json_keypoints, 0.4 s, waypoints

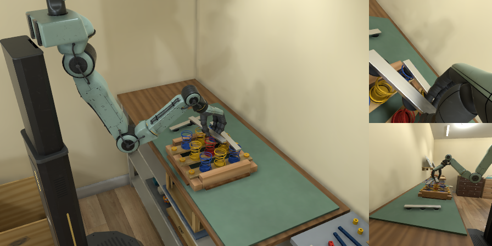R 589 -183 193, 2 -9 -100, 100 9 1, 22, tips 21 35 149, 27 77 150, 6 75 150, -16 72 145. Camera -312 -1288 1112, 48 71 -52, 83 -56 -1
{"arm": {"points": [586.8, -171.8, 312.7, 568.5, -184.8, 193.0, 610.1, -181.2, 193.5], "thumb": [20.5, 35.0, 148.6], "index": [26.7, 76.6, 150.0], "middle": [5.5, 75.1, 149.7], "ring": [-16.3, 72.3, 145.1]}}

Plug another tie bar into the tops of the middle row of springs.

{"arm": {"points": [581.4, -206.5, 300.5, 568.4, -216.1, 180.8, 595.2, -218.8, 181.2], "thumb": [19.2, 64.0, 138.6], "index": [26.5, 58.7, 143.8], "middle": [6.0, 65.4, 145.7], "ring": [-15.9, 68.6, 144.3]}}
